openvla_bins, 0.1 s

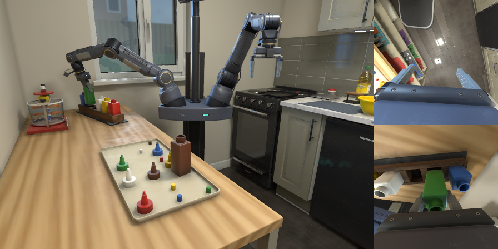R -660 -232 1535, 21 84 50, -74 -20 65, 52. L 363 -230 1056, 0 96 30, 100 0 0, 110. Base. Camera 395, 0 -96 -29

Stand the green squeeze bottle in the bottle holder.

128 128 128 128 129 128 108 128 128 128 128 128 128 255 128 128 128
